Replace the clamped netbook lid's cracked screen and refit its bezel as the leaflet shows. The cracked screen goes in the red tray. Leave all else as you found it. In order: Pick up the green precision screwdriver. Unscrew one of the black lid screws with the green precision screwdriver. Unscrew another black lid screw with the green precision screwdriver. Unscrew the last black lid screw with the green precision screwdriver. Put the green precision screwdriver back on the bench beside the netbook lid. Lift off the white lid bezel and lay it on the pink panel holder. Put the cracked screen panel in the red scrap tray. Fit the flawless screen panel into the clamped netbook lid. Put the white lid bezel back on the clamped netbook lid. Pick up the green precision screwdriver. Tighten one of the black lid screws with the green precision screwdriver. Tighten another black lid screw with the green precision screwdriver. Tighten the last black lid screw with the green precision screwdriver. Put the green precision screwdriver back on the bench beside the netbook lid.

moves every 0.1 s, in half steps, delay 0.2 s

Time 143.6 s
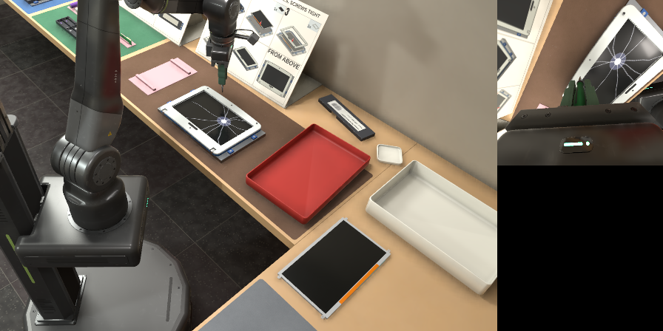C546 R484700531501600500468500405017e430595471

R472498526500610500500
R472498526500610500500
R472498523500604500500
R474500522503594500500
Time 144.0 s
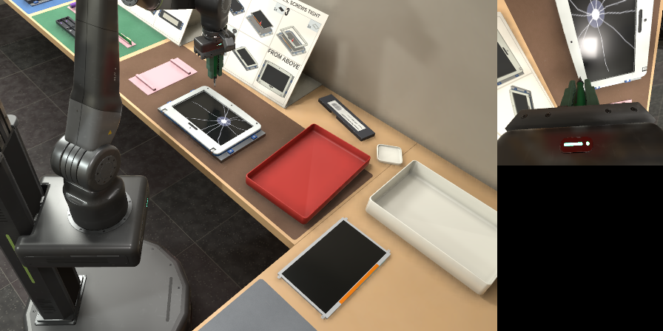C546 R479699536501600499412500452017e429595473

R481506515503570500500
R488512508500544500500
R494512503500522500500
R497508500
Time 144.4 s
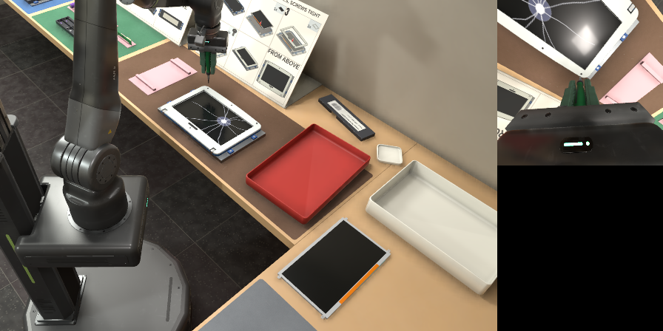C546 R474701541500600499401500515017e428596476

hold
R500500497500500500500
hold
hold
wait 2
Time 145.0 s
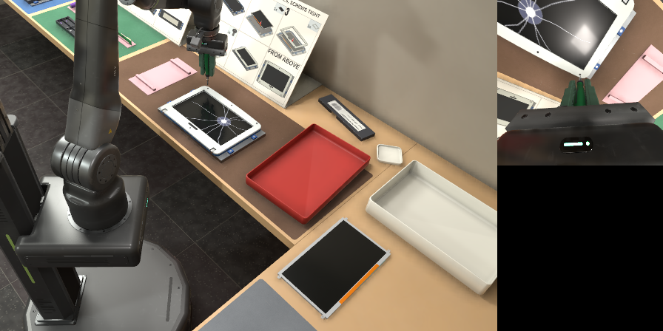C546 R474702541500600499402500518017e428596476

hold
R500506500
R500514500
R501518499
R500516497
R499510499
hold
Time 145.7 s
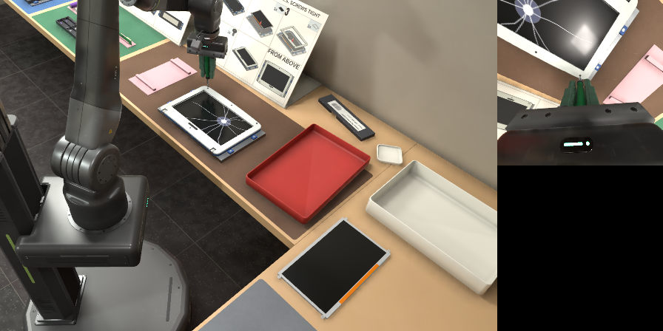C546 R474705541500600499402500518017e429597478

hold
hold
hold
R500510497500452500500
